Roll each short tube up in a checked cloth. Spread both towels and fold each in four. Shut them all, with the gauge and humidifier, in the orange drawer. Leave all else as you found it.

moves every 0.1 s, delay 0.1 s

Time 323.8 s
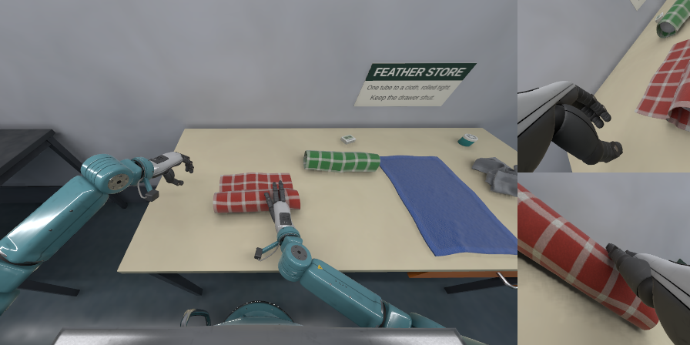C549 R517641329490583555506446584028t556604573i526643597m503652604e581610241 L440610344510597523460525412034t515478624i521429625m504428625e386584253 E500549

R500501513t500499502
R500501513m501501499
R500501514
R500501514t500499502
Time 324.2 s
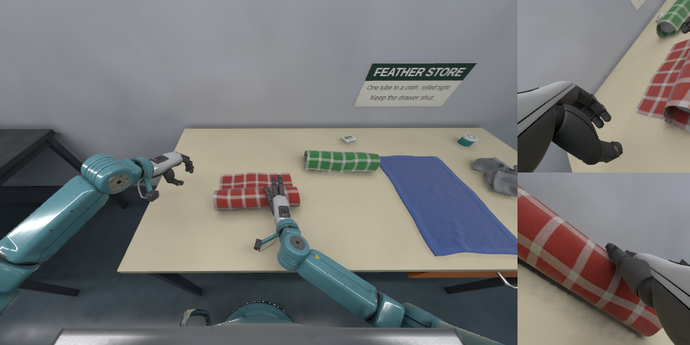C549 R516640335489583555506446584029t557604573i526643597m504653602e580610244 L440610345510597523460525412034t515478624i521429625m504428625e386584253 E500549

R500501513
R501501513t499499502
R501502514t498499502
R500501514
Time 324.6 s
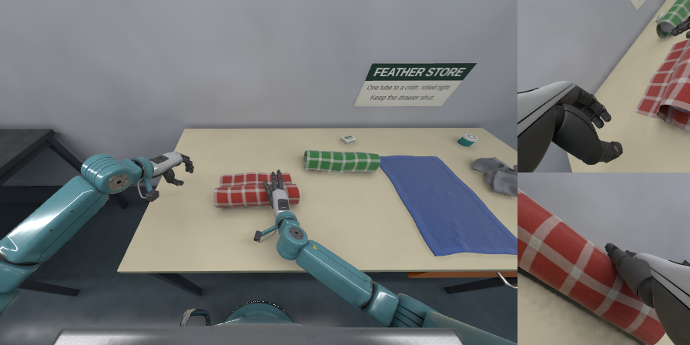C549 R516640340489583555506446584030t557604574i526643597m505653602e578610248 L440610344510597523460525412034t515478624i521429625m504428625e386584253 E500549

R500501513t498499502
R500501513
R500501513
R500500513t502499501
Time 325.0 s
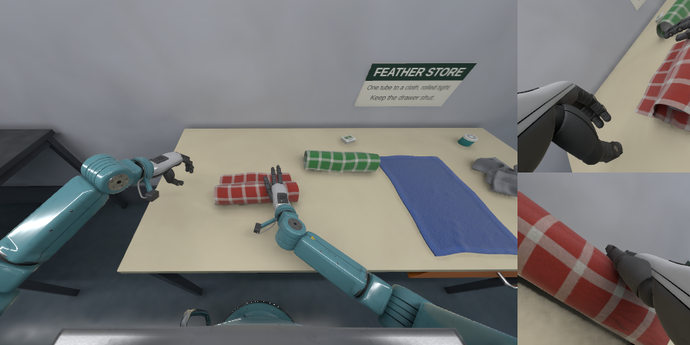C549 R516639346490583554506446584030t555603575i526643597m505653602e576609252 L440610344510597523460525412034t515478624i521429625m504428625e386584253 E500549

R500500513
R500500514t499501501
R500501514
R501500514
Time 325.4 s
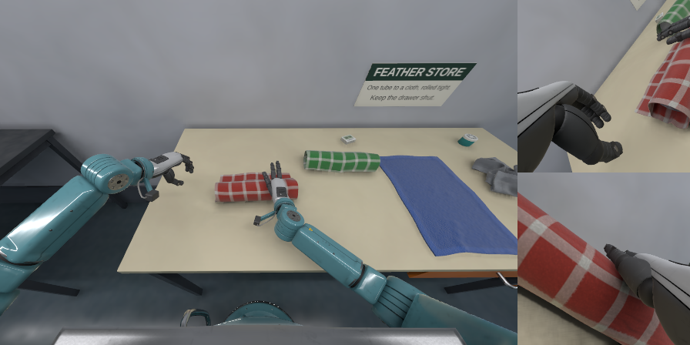C549 R516639352490583554506446584031t557603576i526643597m505653602e575608256 L440610344510597523460525412034t515478624i521429625m504428625e386584253 E500549

R501501513t499501499
R500502513t499501499
R500502514
R501502514
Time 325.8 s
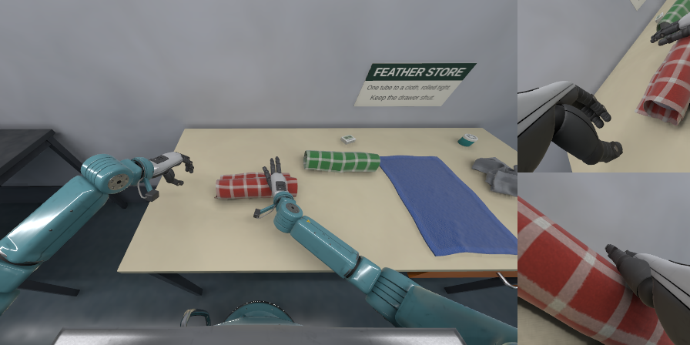C549 R515638357490583554506446584029t555604575i526643597m505653602e573607260 L440610345510597523460525412034t515478624i521429625m504428625e386584253 E500549

R501502513
R501502513
R501502514
R501502514
